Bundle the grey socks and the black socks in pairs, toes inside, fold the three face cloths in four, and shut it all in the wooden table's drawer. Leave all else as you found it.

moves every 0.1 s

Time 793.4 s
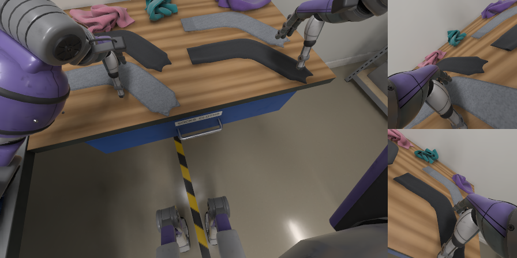C565 R564570339500600500481500598096t515488623i521606624m504606625r487607622e623515262 L451580326500600500519500402096t515512623i521394624m504394625r487393622e406569258 E489565

hold
E502490
E507464
E513432
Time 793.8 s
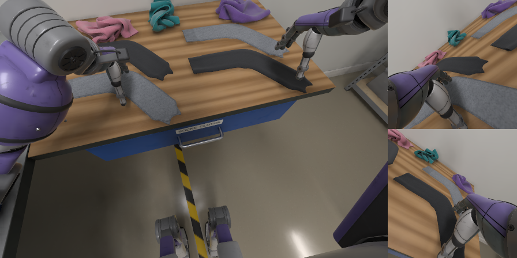C563 R565568341500600500482500598096t515488623i521606624m504606625r487607622e623513264 L452579329500600500518500402096t515512623i521394624m504394625r487393622e406568262 E490561

E518407
E519400
E516416
E510448
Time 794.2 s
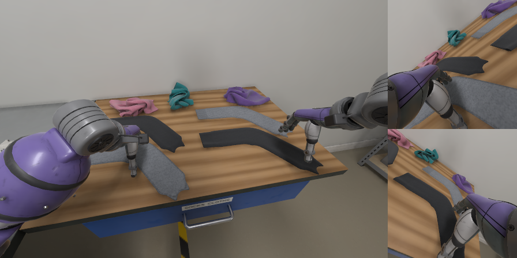C540 R571579328500600500490500599096t515488623i521606624m504606625r487607622e623524246 L457589324500600500510500401096t515512623i521394624m504394625r487393622e407578261 E494538

hold
hold
hold
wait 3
R500499500 L500499500
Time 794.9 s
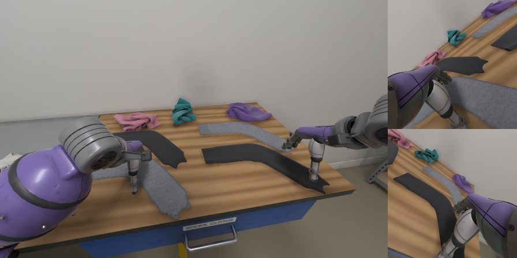C535 R572581326500600500491500600096t515488623i521606624m504606625r487607622e623525244 L459591324500600500508500400096t515512623i521394624m504394625r487393622e407580262 E495535

R500495500e500493500 L500495500e504500499
R500488500e499482499 L500488500e508497498
R500480500501500500500e498473499 L500481500e509491498
R500476500e498470499 L500476500501500500500e509487499
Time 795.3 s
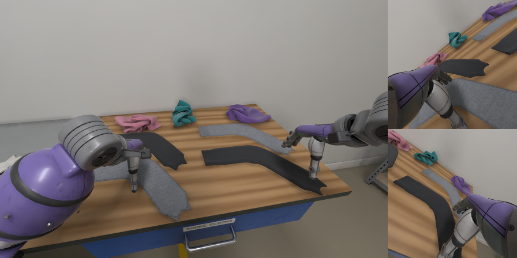C535 R574576327500600500491500600096t515488623i521606624m504606625r487607622e625519245 L461586326500600500509500400096t515512623i521394624m504394625r487393622e412578262 E495535

R500475500e498471499 L500475500e509485500
R500476500e498471499 L500475501e508483500
R500479500e498471500 L500479501e506483499
R500480500e498471500 L500481500e505483498
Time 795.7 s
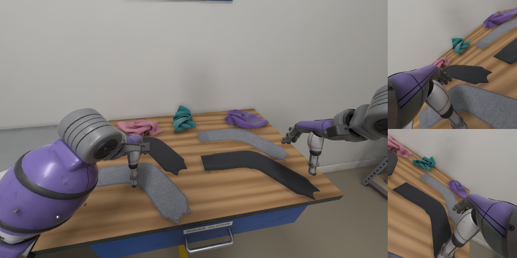C536 R572576328500600501493499600096t515488623i521606624m504606625r487607622e620517245 L459586329500600501507501400096t515512623i521394624m504394625r487393622e412582266 E495535

R500479500e498471499 L500479500e505482498
R500479500e497471500 L500478500e505482498
R500479500e497470500 L500479500e506482498
R500480500e497470500 L500481500e506483497
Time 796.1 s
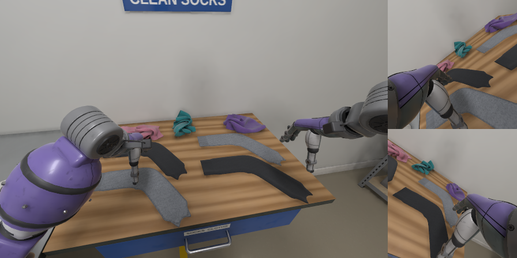C535 R571576329500600500493500600096t515488623i521606624m504606625r487607622e619513245 L458586329500600501507501400096t515512623i521394624m504394625r487393622e414583265 E495535

R500482500e497471501 L500483500e507484495
R500489500e496472503 L500489499e506487491
R500497500499500500500e497483503 L500497499499500500500e506495493
Re499495502 Le504501498
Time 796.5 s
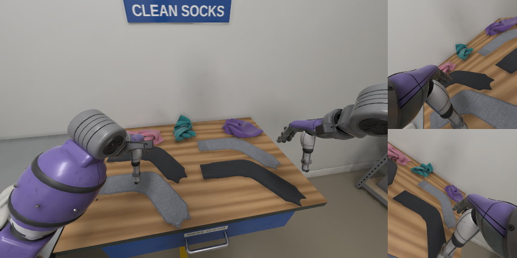C535 R575579332500600500491500600096t515488623i521606624m504606625r487607622e622511251 L462590330500600500509500400096t515512623i521394624m504394625r487393622e421587263 E495535

hold
hold
hold
hold
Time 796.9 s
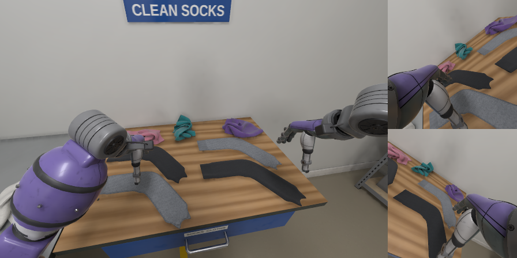C535 R571580335500600499492501600096t515488623i521606624m504606625r487607622e618512253 L458591334500600500508500400096t515512623i521394624m504394625r487393622e418588267 E495535

B507496502
B518489506
B531481511
B542475514
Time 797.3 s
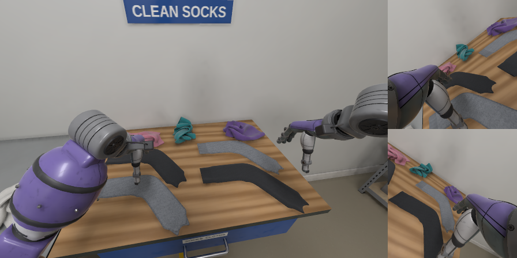C535 R571582335500600500493500600096t515488623i521606624m504606625r487607622e617514253 L458592335500600500507500400096t515512623i521394624m504394625r487393622e417590270 E495535

B547472516
B545473516
B540476514
B531482510
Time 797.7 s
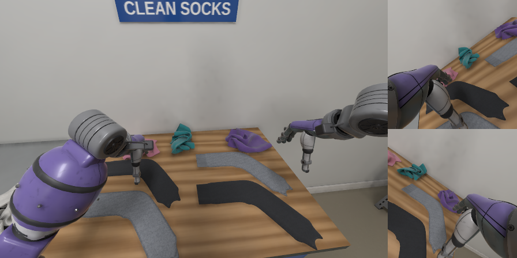C535 R573580336500600499491501600096t515488623i521606624m504606625r487607622e620511253 L460590334500600499509499400096t515512623i521394624m504394625r487393622e419587266 E495535

B518490506
hold
hold
hold
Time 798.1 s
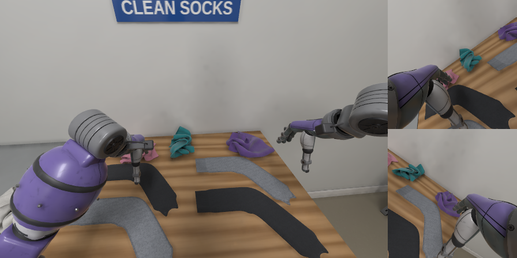C536 R571578330500600499494501600096t515488623i521606624m504606625r487607622e616510247 L458589331500600500506500400096t515512623i521394624m504394625r487393622e416586265 E495535

hold
hold
hold
hold
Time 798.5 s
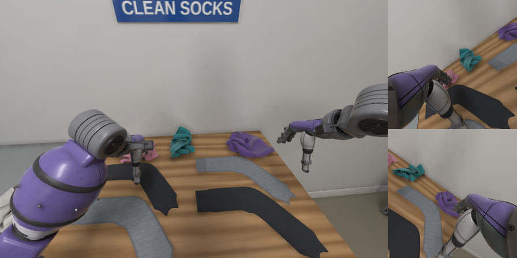C536 R571579330500600499494501600096t515488623i521606624m504606625r487607622e616510247 L458589331500600500506500400096t515512623i521394624m504394625r487393622e416586265 E495535

E500501
E505515
E513538
E519557
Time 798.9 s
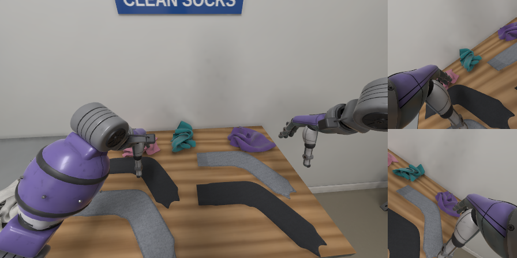C537 R576579332500600500492501600096t515488623i521606624m504606625r487607622e622510249 L462589331500600500508500400096t515512623i521394624m504394625r487393622e421586265 E496538

E519558
hold
hold
hold
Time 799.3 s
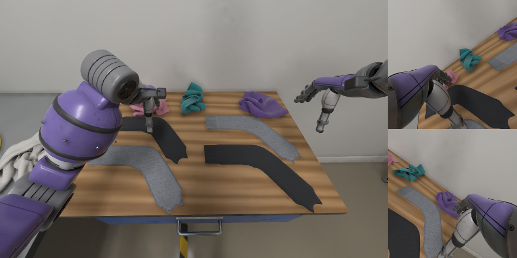C549 R586577331500600500499500600096t515488623i521606624m504606625r487607622e626508246 L473587338500600500501500400096t515512623i521394624m504394625r487393622e427584275 E500550

hold
hold
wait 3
R505500500
R514501499500500499500
